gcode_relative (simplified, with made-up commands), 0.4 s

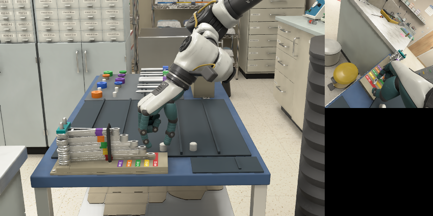R 350 -469 63, -1 0 -100, 64 -77 0, 17, tips 15 24 125, 16 68 125, 7 44 74, -10 40 66, -21 39 59. Base. Camera 1171 -155 426, -89 -33 -31, -34 94 -1

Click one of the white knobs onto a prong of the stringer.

G91 G1 X-10.9 Y-2.4 Z3.4 A0.1 B-0.6 C0.0 S16.6
M100 (base) -70.1 -11.6 -0.2
